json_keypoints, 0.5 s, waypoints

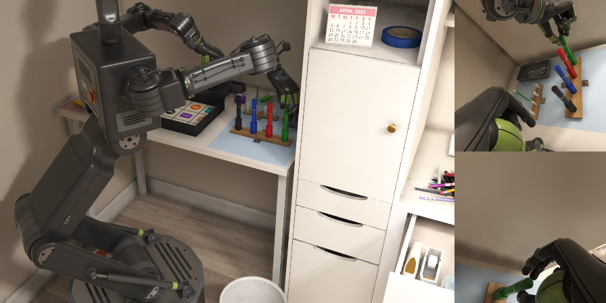R 559 -132 141, 0 0 -100, 26 -97 0, 22, tips 15 28 124, 23 65 126, 6 66 125, -10 39 65, -21 39 59. L 403 101 193, 0 -1 -100, -94 34 0, 8, tips 15 -30 125, 16 -63 126, 6 -43 74, -10 -40 66, -22 -39 59. Base. Camera -402 -1419 1006, 41 73 -55, 87 -49 0
{"right": {"points": [558.7, -131.8, 261.3, 553.8, -111.2, 141.3, 564.6, -151.9, 141.3], "thumb": [15.0, 28.4, 123.8], "index": [23.4, 65.2, 125.7], "middle": [6.4, 65.8, 124.8], "ring": [-9.8, 39.4, 64.8], "little": [-21.4, 39.0, 59.2]}, "left": {"points": [403.0, 102.1, 313.3, 390.1, 106.2, 193.2, 416.5, 96.8, 193.3], "thumb": [15.5, -30.2, 124.6], "index": [15.5, -63.1, 125.7], "middle": [6.4, -43.4, 74.2], "ring": [-10.1, -40.3, 65.6], "little": [-21.5, -39.1, 59.5]}, "base": [0.0, 0.0, 0.000]}

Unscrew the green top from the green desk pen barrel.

{"right": {"points": [558.8, -131.0, 260.4, 571.4, -114.8, 140.3, 545.5, -147.9, 140.4], "thumb": [14.9, 28.3, 123.8], "index": [23.3, 65.0, 125.7], "middle": [6.5, 65.7, 124.9], "ring": [-9.8, 40.4, 65.8], "little": [-20.8, 39.5, 59.6]}, "left": {"points": [403.1, 102.3, 313.2, 390.2, 106.4, 193.1, 416.5, 97.0, 193.3], "index": [15.4, -62.8, 125.6], "middle": [6.4, -43.3, 73.5], "ring": [-10.1, -40.3, 65.3], "little": [-21.3, -39.1, 59.5]}, "base": [-0.1, 0.0, 0.000]}
